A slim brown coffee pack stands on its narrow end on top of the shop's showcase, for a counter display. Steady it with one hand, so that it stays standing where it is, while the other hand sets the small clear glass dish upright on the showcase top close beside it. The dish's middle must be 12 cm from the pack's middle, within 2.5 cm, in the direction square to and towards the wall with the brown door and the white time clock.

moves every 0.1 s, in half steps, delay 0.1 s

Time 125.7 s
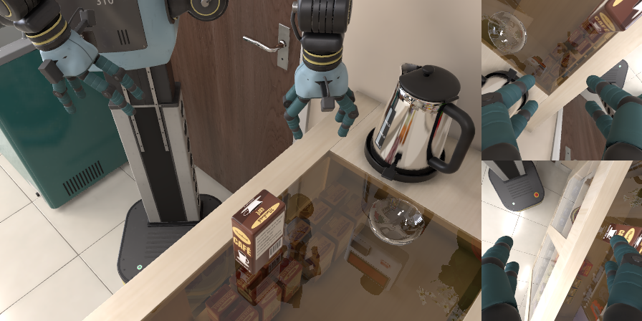C548 R436620393529596507590475465112t519434631i519566631m481566631r481434631e355550427 L531632388507600499400507502057t519535631i519462632m481462632r481538632e538575465

R533526493512536472500e504500500 L517522490498506489500t500495500i500511500m500511500r500489500
R534526494512536472500e510496506 L517522490498506489500t500495500i500505500m500505500r500495500
R534526494510536473500e515494505 L517522490497506490500t500499499
R533526493509536472500e514496504 L517522490497506490500t500493498i500508498m500508498r500492498
R531526494509536472500e512500497 L517522490498506489500t500498499i500503499m500503499r500497499
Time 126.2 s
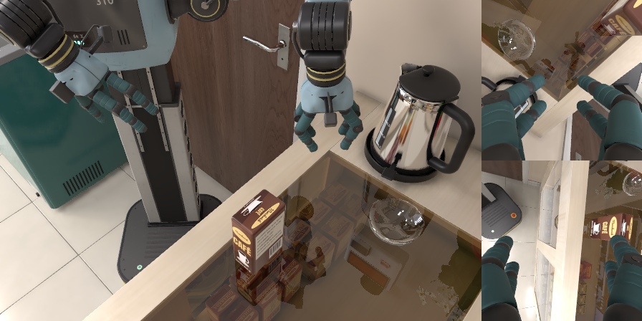C548 R444625391547588505573464442112t519434631i519566631m481566631r481434631e356550426 L534636385514599498401514506038t519526631i519472632m481472632r481528632e538575462

R531526494511536471500e509506492 L516524491498506489500t500495499i500509498m500509498r500491498
R533526493511536471500e508510486 L515522489498506489500t500502501i500499500m500499500r500501500
R533526493511536471500e510514481 L515524489498506489500
R534524494512536472500e509516476 L517522490498506489500
R534526494512536472500e507522468 L517524490498506489500i500498501m500498501r500502501
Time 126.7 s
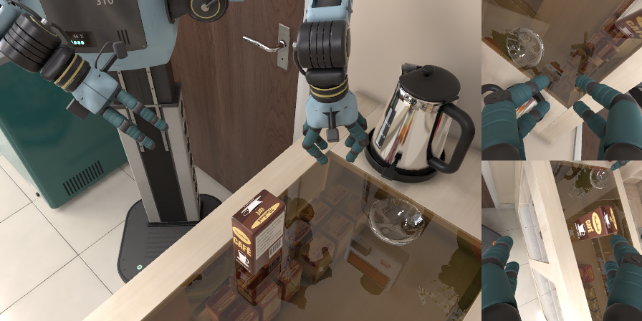C548 R453631389567574495542456420112t519434631i519566631m481566631r481434631e359551425 L539642382522598496403522511032t519524631i519476630m481476630r481524630e538575459

R534526494512536472500e502532460 L516524491497506490500
R533526493510536473500 L516524491497506490500
R534526494509536472500 L514524492499506491500
R535526493509534472500e472592417 L514522492499504491500
R535526493511534471500e467620408 L514522492498504489500
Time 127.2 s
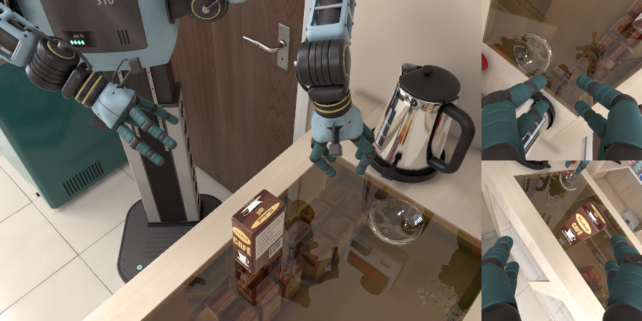C548 R462637386577561480510458410112t519434631i519566631m481566631r481434631e359558416 L543648380528596495405529515034t519525631i519475631m481475631r481525631e538576457

R534526492512536472500e471644410 L514522492498506489500
R533524490512536472500e480662421 L513522495499506491500
R533524490511536471500e492672438 L513522495498506492500
R535522489511536471500e503672457 L512520497498504492500
R535522489510538469500e518672476 L512520497498504492500e500506493
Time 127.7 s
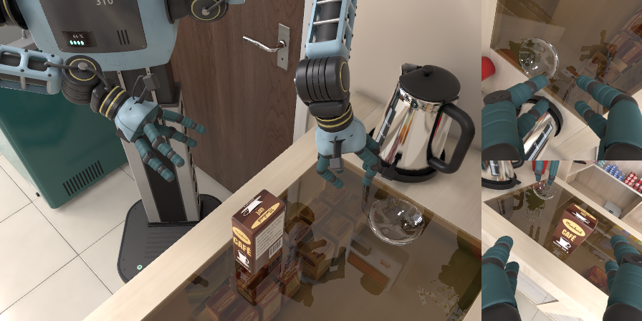C548 R470643384580547464478468408112t519434631i519566631m481566631r481434631e354587398 L547653377535594492408535518034t519525631i519475631m481475631r481525631e537577454

R537522488510538469500e528670493 L511518498499504494500e498504485
R537520488510536469500e538664510 L510516497499504494500
R536520486511536471500e546658527 L508516498499504494500
R536520486511536471500e554646541 L506516499499504494500
R535520484509536472500e557630550 L506516499499504494500
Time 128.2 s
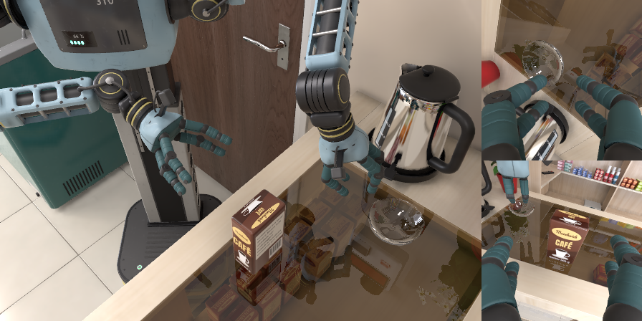C548 R479647380576535446448484416112t519434631i519566631m481566631r481434631e360622397 L550658376539592491411540520034t519525631i519475631m481475631r481525631e537577452

R533518485509534472500e558610556 L506514499
R533516481508528477500e557588555 L504512500
R534516475504522484500e554566550 L504512500
R528514477501514490500e543542538 L503508501
Re525522523 L501504502
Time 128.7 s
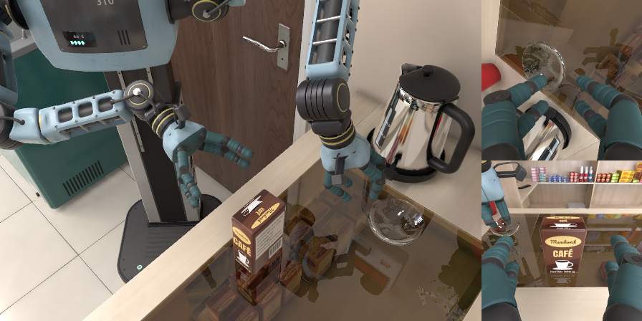C548 R486652375568527432430499429112t519434631i519566631m481566631r481434631e372645407 L552661375541591490412542522034t519525631i519475631m481475631r481525631e537578450

hold
hold
hold
hold
hold
hold
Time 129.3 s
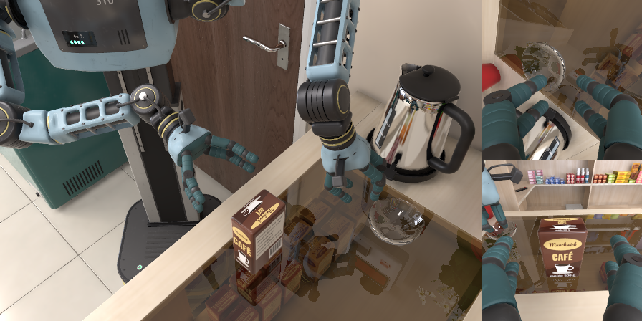C548 R488652374567526431428500430112t519434631i519566631m481566631r481434631e374648410 L552662375541591490412542522034t519525631i519475631m481475631r481525631e537578450

R498496504 L496496505
hold
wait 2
L499498503
hold
R501500497 L499502503
